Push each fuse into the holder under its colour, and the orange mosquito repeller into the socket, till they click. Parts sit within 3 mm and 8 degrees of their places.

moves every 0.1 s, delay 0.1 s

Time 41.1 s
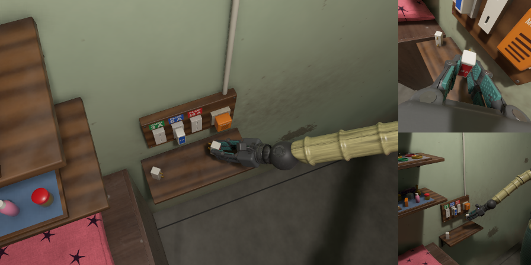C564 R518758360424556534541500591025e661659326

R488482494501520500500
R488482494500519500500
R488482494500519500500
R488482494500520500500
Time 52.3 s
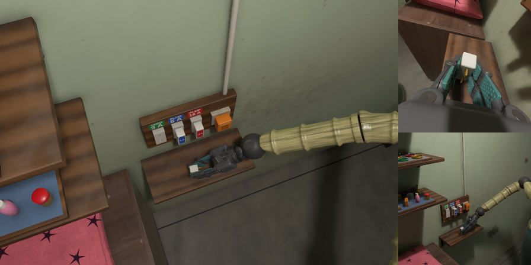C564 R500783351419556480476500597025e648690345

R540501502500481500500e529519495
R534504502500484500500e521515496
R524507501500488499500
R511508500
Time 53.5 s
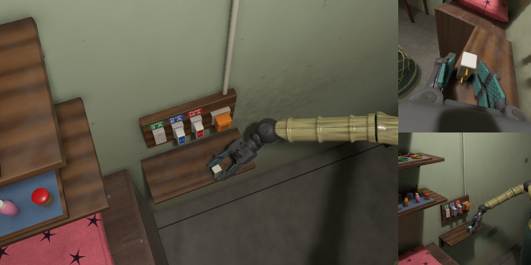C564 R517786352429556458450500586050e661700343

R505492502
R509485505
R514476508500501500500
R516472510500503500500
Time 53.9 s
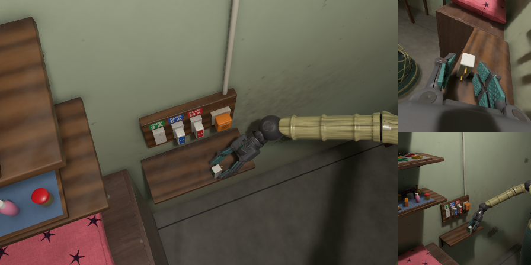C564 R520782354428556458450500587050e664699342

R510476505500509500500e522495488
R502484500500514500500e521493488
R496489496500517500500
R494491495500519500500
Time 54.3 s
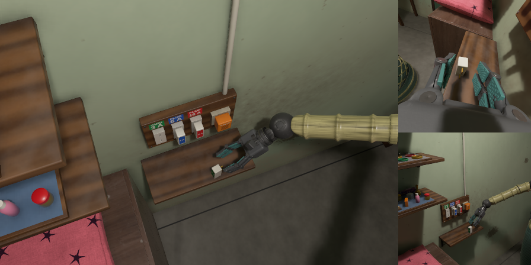C564 R524773356423556470464500593050e673696337

R493492495500520500500
R493492495500520500500
R493493495500519500500
R494494495500519500500
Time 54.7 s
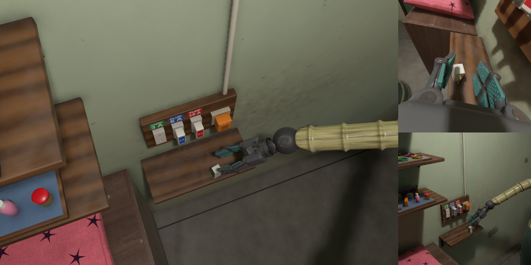C564 R521769353417556496496501600050e672680332

R495495495501520500500
R494495495501520499500
R494496495500519499500
R494496495500519499500
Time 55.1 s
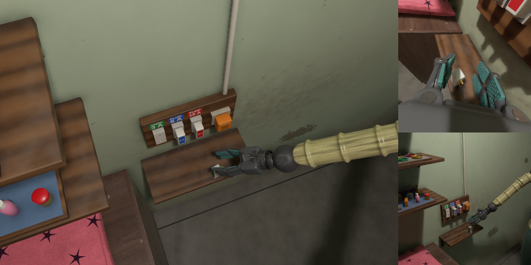C564 R519767352419556518521500598050e663665329

R495496496500520500500e453459489
R494496495500520500500
R494497494501519499500
R494498494501519499500
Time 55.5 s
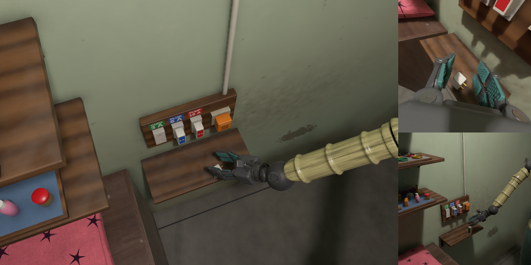C564 R517766350427556540549501587050e644648324

R494498495500520500500
R494498495500520500500
R494498494500519499500e446479484
R494498494500519499500e445481482
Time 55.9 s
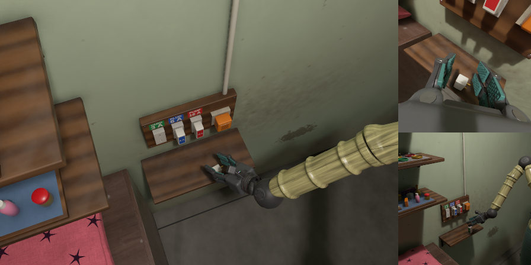C564 R515765348442556560572500570050e623638320

R494499494500520500500e447485482
R494499494500520500500e449489483
R494499494500520500500e452491482
R494499494500519500500e454493482
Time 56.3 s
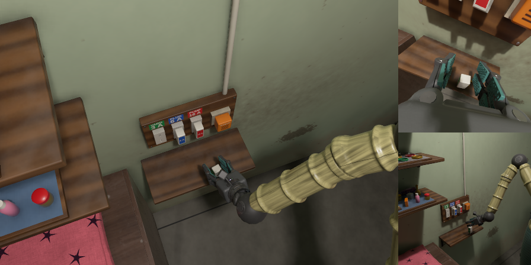C564 R513764346462556574589500546050e601631312

R494500494500519500500
R494500495500520500500
R495501494500520499500
R495500494500519500500
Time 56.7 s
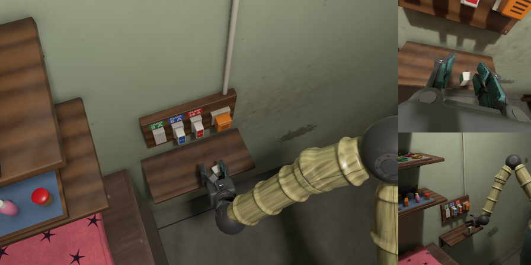C564 R511764344485556582598500518050e583629305

R495500494500519500500
R496501494500520500500e469505489
R495502494500520500500e470507491
R495502494500519500500e473509494
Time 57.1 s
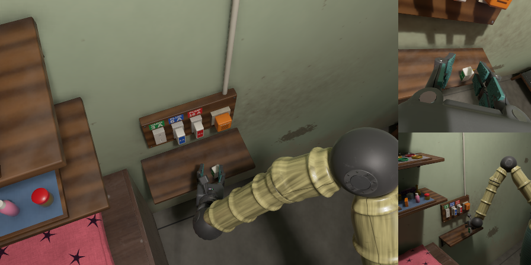C564 R509765341509556582599500489050e570631300

R495504494500519500500
R496505494500520500500
R495504494500520499500
R495504495500518500500
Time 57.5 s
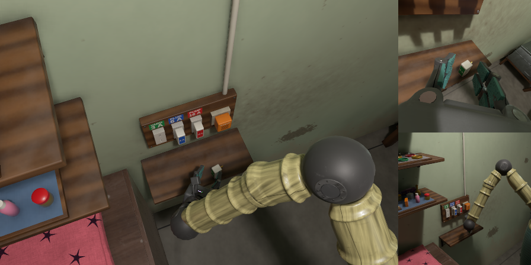C564 R508767339533556576592500461050e559635299

R497503495500514500500
R499502497500510500500
R499501498500506500500
hold
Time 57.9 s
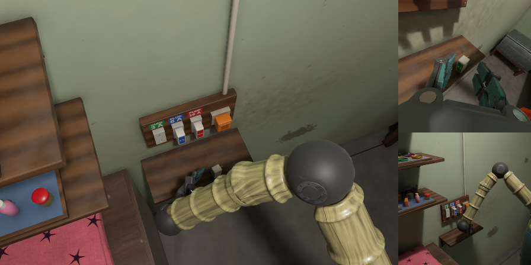C564 R506768337547556569583500444050e553639299

hold
R500499500500500500500
hold
hold
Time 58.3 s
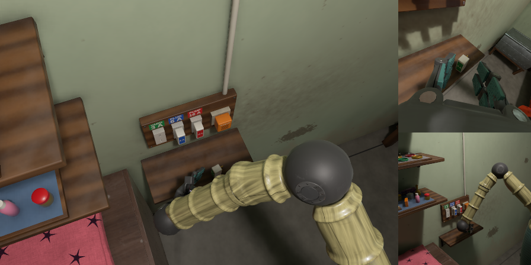C564 R506768337548556568582500443050e552640299

R500500500
hold
hold
R500500500
hold
hold
R500500500
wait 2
R500503503500503500500
R500507506500507500500
R500512509500512500500
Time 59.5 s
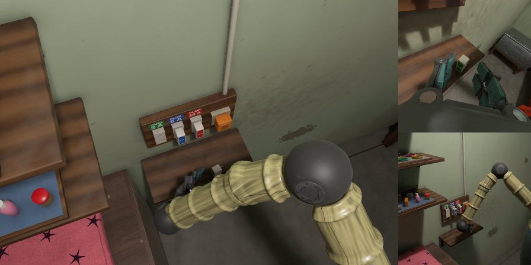C564 R506768338549556567581500441050e552641300

R500515512500515500500
R502516513500517500500
R503517513500518500500
R505517512500516500500
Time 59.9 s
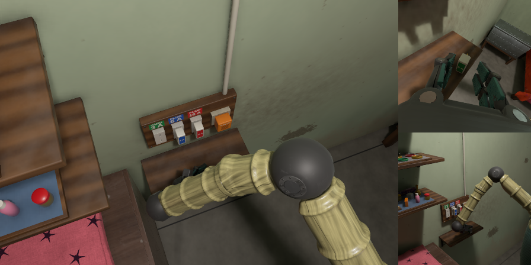C564 R507774342562556555567500426050e547649305

R507517511500514500500
R508516509501509500500
R508515506501504500500
R506511503
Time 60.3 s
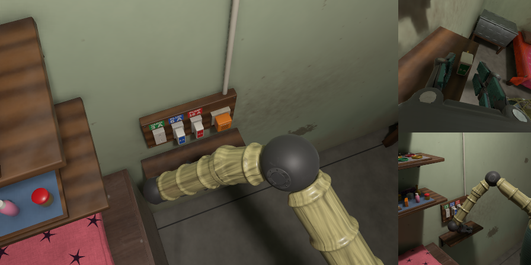C564 R509782347572556542550500414050e545658311

R504506502
R502503501
R501502500
hold
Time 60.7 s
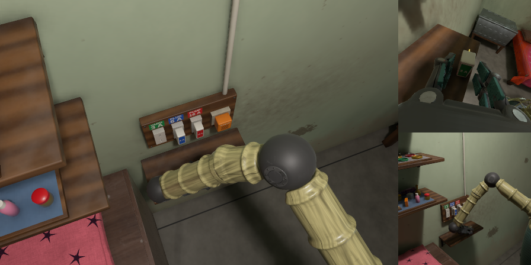C564 R511785349572556541550500413050e545660312

hold
hold
R500500500500500500460
R500500500500500500460
R500499500500500500460
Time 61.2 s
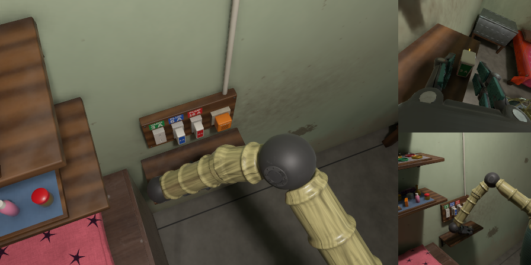C564 R511785348572556541550500413050e545660312

R500499500500500500466
hold
hold
R499497499500499500500
R498491499500498500500
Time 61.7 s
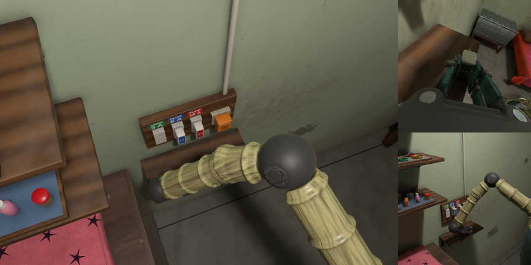C564 R511785349572556541550500413025e545660312

R494484499500493500500
R488479499500487500500
R485477498500483500500
R484478498500481500500
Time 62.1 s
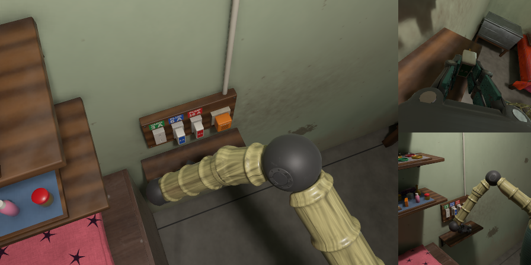C564 R509780348567556549559500419025e546655309

R484479498500481500500
R483478498500481500500
R483478498500481500500
R484478497500481500500
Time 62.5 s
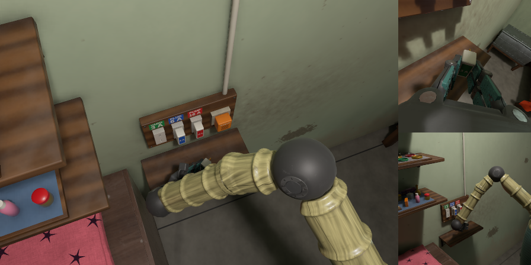C564 R501770348551556565579500439025e549645303

R484478498500481500500
R483478498500481500500
R483479498500481500500
R484479497500481501500
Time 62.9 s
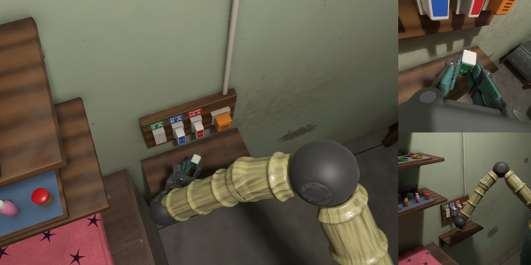C564 R494761347531556577593500463025e555637298

R484478497500481501500
R484478497500481500500
R483478498500480500500
R483479498500480500500
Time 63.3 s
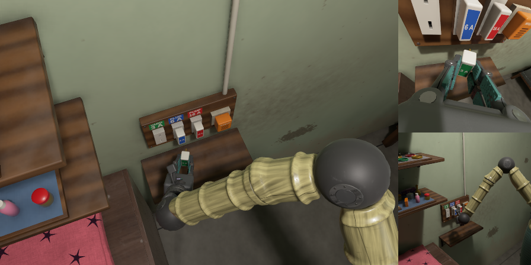C564 R487752345507556582600500491025e563630295

R484478498500481501500
R484478497500481501500
R484480498500483500500
R487485501500486500500
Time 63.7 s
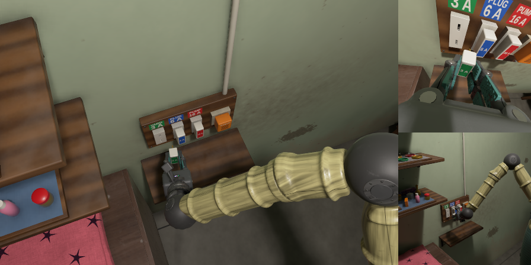C564 R480743344483556581598500520025e574625296

R489490505500490500500
R493495509
R496499510
R497500508
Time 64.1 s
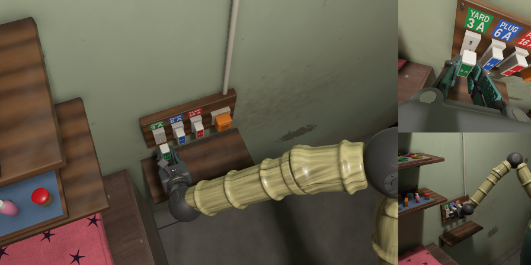C564 R475738346472556578594500534025e580624298

R498500505
hold
hold
hold
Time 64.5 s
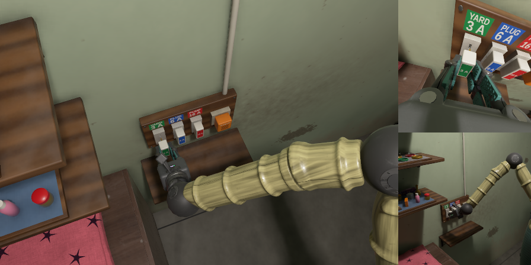C564 R474738349472556578594500534025e580625299

R500499500
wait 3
R499500502
R497500505501499500500
R496500508
R496500509
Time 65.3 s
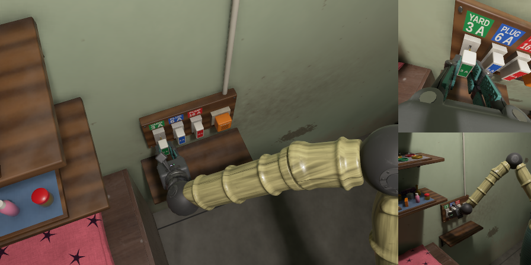C564 R474738350471556578594500535025e580626299

R497499508
R497499506
hold
R498500503
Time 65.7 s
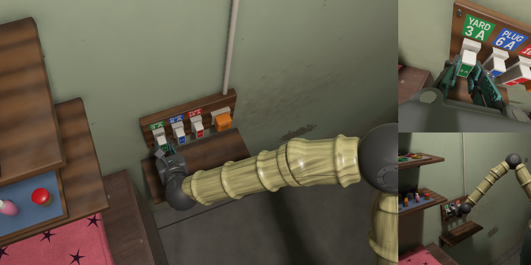C564 R473738353471556578594500535025e580627301

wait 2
R497500507
R496500511
R495500514
R494500515
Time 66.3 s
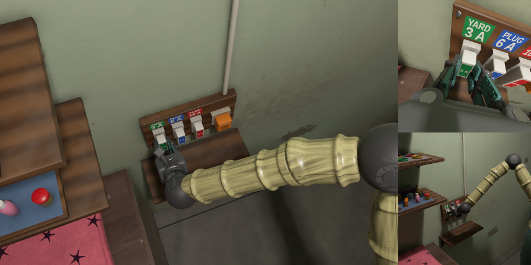C564 R472738354471556577594499535025e579627301

R495500514
R495500513
R496500510
R498500506
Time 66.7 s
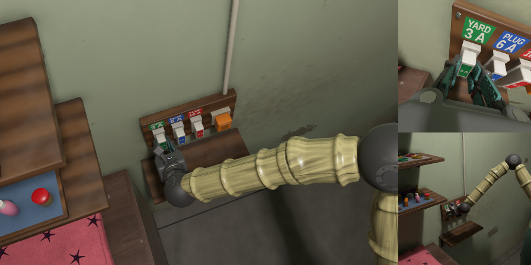C564 R472738354471557577594500535025e579628302

R499500502
R500500499
R500500498
R501500497
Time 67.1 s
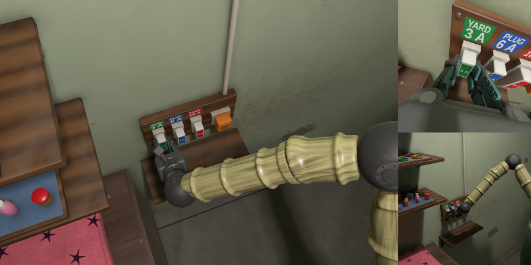C564 R472738354471557577594500535025e580627301

hold
hold
hold
R501500497500500500525
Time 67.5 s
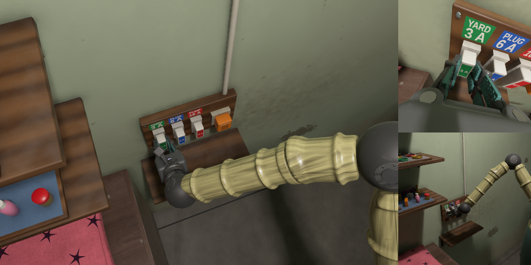C564 R472738354471556578594500535025e580627301

hold
hold
hold
hold
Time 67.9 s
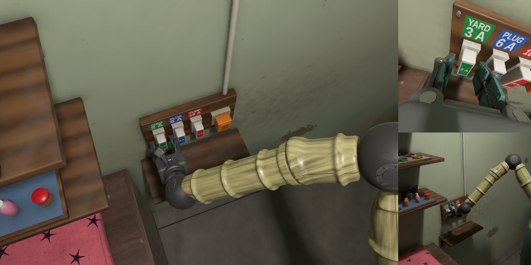C564 R472738354471556578594500535050e580627301

hold
R501499497
R503499492
R506497484
R509493475e504489486
